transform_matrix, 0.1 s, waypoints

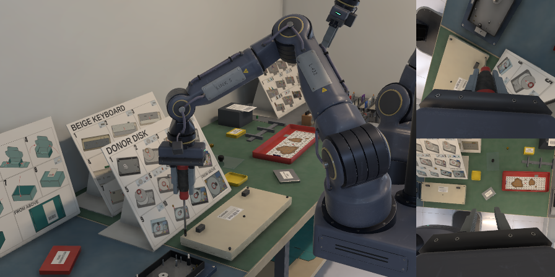R 326 -327 463, 39 5 -92, 15 -99 1, 38. L 488 207 169, 0 0 -100, 92 40 0, 29. Base. Camera -234 1229 754, 50 -80 -34, -85 -53 -2
right matrix: 0.909 0.149 0.389 0.326 0.140 -0.989 0.052 -0.327 0.392 0.007 -0.920 0.463; gripper: 0.038
left matrix: -0.395 0.919 -0.003 0.488 0.919 0.395 0.004 0.207 0.005 -0.002 -1.000 0.169; gripper: 0.029
base: 0.000 0.000 0.000

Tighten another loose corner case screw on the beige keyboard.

right matrix: 0.908 0.153 0.390 0.326 0.143 -0.988 0.055 -0.327 0.394 0.006 -0.919 0.463
left matrix: 0.108 0.994 -0.003 0.487 0.994 -0.108 -0.007 0.206 -0.007 -0.002 -1.000 0.166; gripper: 0.000
